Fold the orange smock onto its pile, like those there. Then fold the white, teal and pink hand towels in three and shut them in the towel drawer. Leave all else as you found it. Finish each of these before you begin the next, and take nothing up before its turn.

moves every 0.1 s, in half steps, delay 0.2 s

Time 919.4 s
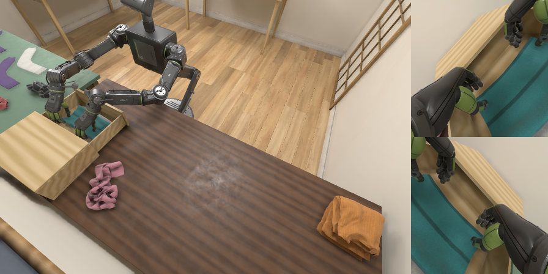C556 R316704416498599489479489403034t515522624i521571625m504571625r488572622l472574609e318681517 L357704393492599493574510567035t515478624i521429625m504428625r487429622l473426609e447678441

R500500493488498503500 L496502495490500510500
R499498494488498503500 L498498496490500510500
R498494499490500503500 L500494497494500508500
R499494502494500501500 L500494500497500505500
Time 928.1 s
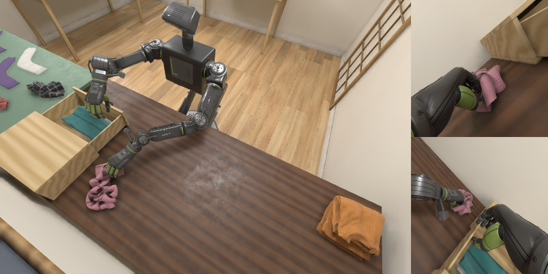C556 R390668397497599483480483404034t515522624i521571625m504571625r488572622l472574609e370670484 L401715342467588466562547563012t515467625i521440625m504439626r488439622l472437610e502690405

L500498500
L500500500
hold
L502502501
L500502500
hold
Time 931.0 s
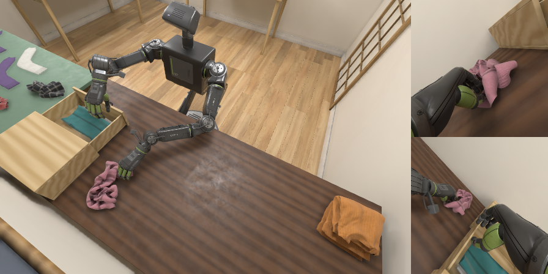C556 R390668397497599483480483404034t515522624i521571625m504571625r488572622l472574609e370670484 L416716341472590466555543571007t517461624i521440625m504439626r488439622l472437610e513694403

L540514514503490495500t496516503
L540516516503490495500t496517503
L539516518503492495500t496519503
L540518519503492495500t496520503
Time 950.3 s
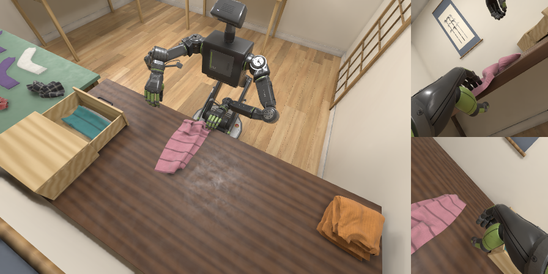C556 R451668417497599483480483403034t515522624i521571625m504571625r488572622l472574609e431670504 L518724420459557429529582549048t515483624i521421626m504421625r487423622l473421609e606697425

Li500504499m500505499r500500499
Li500505499
L503500500m500505500
L506496502
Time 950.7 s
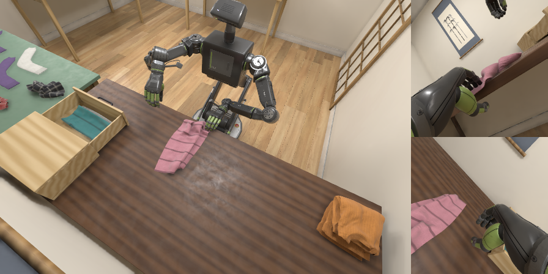C556 R451668417497599483480483403034t515522624i521571625m504571625r488572622l472574609e431670504 L517724419459557429529582549047t515483624i521422625m504421625r487423621l473421609e606697425

L506492502i500505500m499505500
L506490502503498500500m499505500
L507486500e501488496
L508484499i500499500
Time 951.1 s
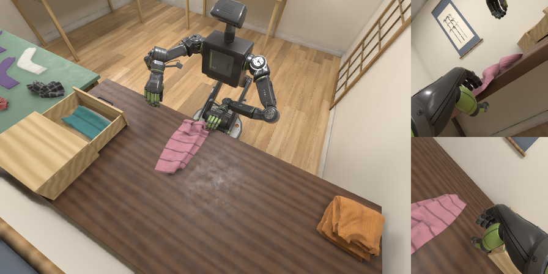C556 R451668417497599483480483403034t515522624i521571625m504571625r488572622l472574609e431670504 L518723419460558429529581550043t515483624i521426625m504425625r487423621l473421609e607696425

L507482497i500497500m500498500
L507480497m500496500
L506484499i500498500
hold
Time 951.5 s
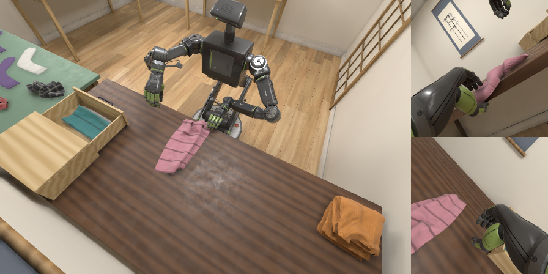C556 R451668417497599483480483403034t515522624i521571625m504571625r488572622l472574609e431670504 L520720418460558429529581551043t515484624i521425625m503426625r487423621l473421609e608694424

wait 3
Lt500495500i500504500m501505500r500504501l500506500
L502496504
Lt500499500i500504500m500505500r500505500l500506500
L502496504i500504500m500505500r500505500l500506500
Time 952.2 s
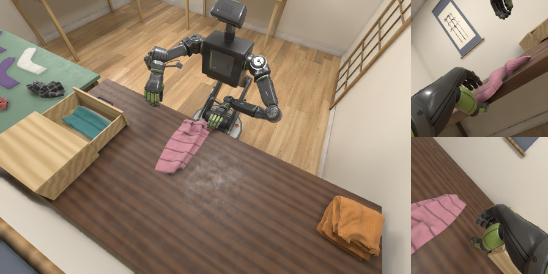C556 R451668417497599483480483403034t515522624i521571625m504571625r488572622l472574609e431670504 L520719418460558429529581551044t515483624i521424625m504424625r487423621l473422609e609693424

L502496504t500502500i500504500m500505500r500506500l500505500
L503496507i500504500m500505500r500505500l500505500
L503496507t500501500i500504500m500505500r500505500l500505500
L503496507i500504500m500505500r500505500l500505500
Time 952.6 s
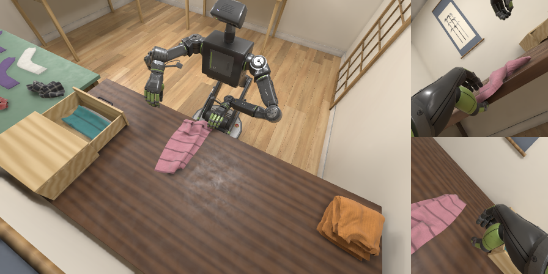C556 R451668417497599483480483403034t515522624i521571625m504571625r488572622l472574609e431670504 L521718419460558429529581551037t515482624i521430625m504431625r488430622l473430609e609693424

L502496504i500504500m500505500r500505500l500504500
L502496504i500504500m500505500r500505500l500504500
L502494504i500504500m500505500r500505500l500504500
L503494507i500504500m500505500r500505500l500504500
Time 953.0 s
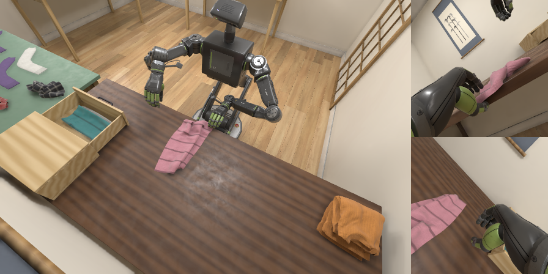C556 R451668417497599483480483403034t515522624i521571625m504571625r488572622l472574609e431670504 L521718420460558429529581551031t515483624i521435625m504438626r488437622l472436609e609693424

Li500504500m500506500r500506500l500504500
L502498504i500504500m500506500r500506500l500504500
L502496504i500504500m500506500r500506500l500504500
L504496505i500504500m500506499r500506500l500504500
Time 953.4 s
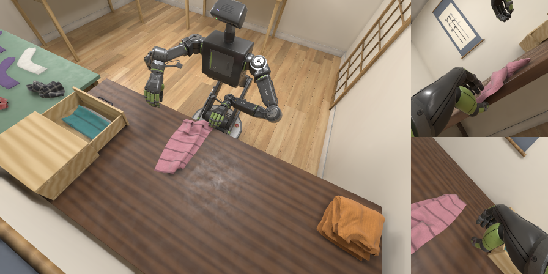C556 R451668417497599483480483403034t515522624i521571625m504571625r488572622l472574609e431670504 L521717420460558429529581551027t515483624i521439625m504443626r487442622l472441609e609693424

L502496504i500504500m500506499r500506500l500504500
Li500504500m500505500r500506500l500505500
Li500505500l500505500
Li500505500
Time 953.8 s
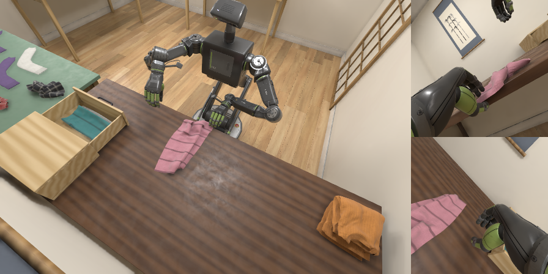C556 R451668417497599483480483403034t515522624i521571625m504571625r488572622l472574609e431670504 L522717421460558429529581551020t515483624i521445625m504451625r487450622l472446609e610693424

Li500505500l501503500
Li500505499
Lt501485498i500504498m500502498
Lt502468492i499511494m501507496
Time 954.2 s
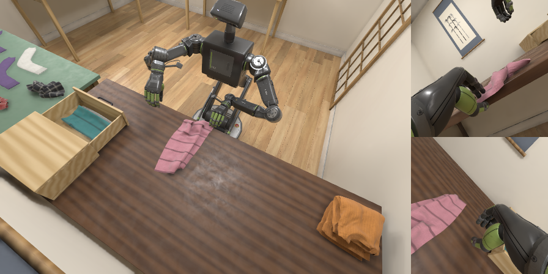C556 R451668417497599483480483403034t515522624i521571625m504571625r488572622l472574609e431670504 L522717421460558429529581551017t515483624i521449626m504453626r487453622l472450609e610693424

Lt504456484i498518491m501510494
Lt505462482i498518490m501509494
Lt505466483
Lt505467483i497521488
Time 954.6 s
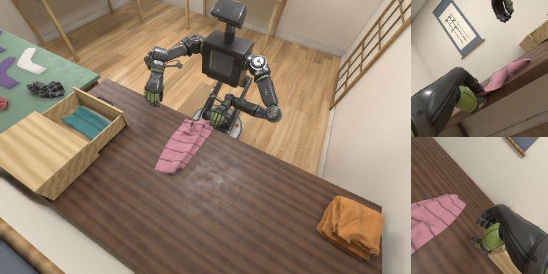C556 R451668417497599483480483403034t515522624i521571625m504571625r488572622l472574609e431670504 L522717421460558429529581551000t515464622i521454624m505456624r487454622l473452609e610693424

Lt505467483i497522488
Rt500504500i500496500m500496500r500496500l500496500 L500496500501500498500
R499498504499502492500t501509498i500496499m500498499 L494480488505504496500t505467483m501509495
R497498505497506483500t500503500i500497500m500497500r500496500 L486460478509508494500t505466482
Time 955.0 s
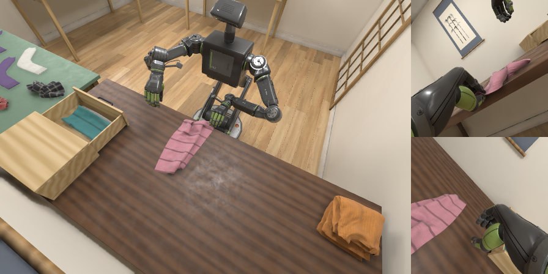C556 R451668417497599483480483403034t515522624i521571625m504571625r488572622l472574609e431670504 L522717421460559429529581551000t515462622i521453624m504456623r487454622l473452609e610693424

R497498505497508480500t501510498i500495499m500497499 L483450473510510493500e517442487
R498498506497506480500t499498501i500500501m500499501 L483448473511510491500
R499498504496504485500t500507498i500497499m500498499 L483446473513510492500
R499498504497504488500t499495501i500502500m500500501 L484446474513508492500
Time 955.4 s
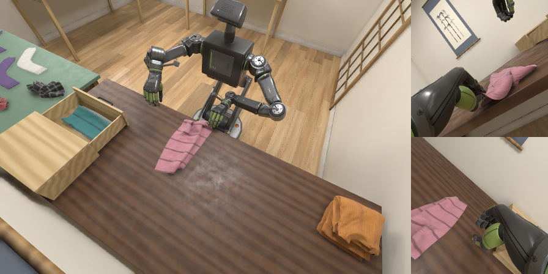C556 R451668418508598481474484405021t516530623i521566625m504567625r488568622l472570609e430672505 L519709416459565436536576554000t515462622i521453624m505456624r487454622l473452609e612686422

R499496504498504489500i500501500 L484446474513508489500
R499498504498504489500 L481446474513510489500e511440495
R498498503497504490500 L481444474511510491500
R498498503499502492500 L484444474511510491500
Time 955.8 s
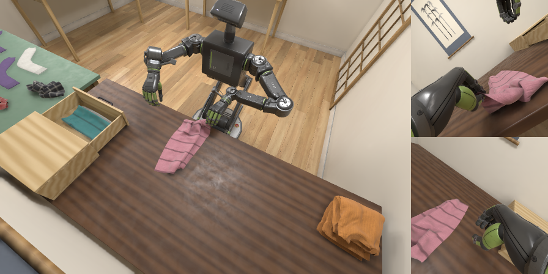C556 R451668418516596479470485406024t515528624i521567625m504567626r488568622l472570609e430674507 L515699410461574445545567559000t515462622i521453624m505456624r487454622l473452609e616674421

R499498504499502492500 L483444476513510489500
R499500504497504490500 L485442477513508489500
R498498503497504490500 L485438480511508491500
R499498504499502492500 L487436483510508493500
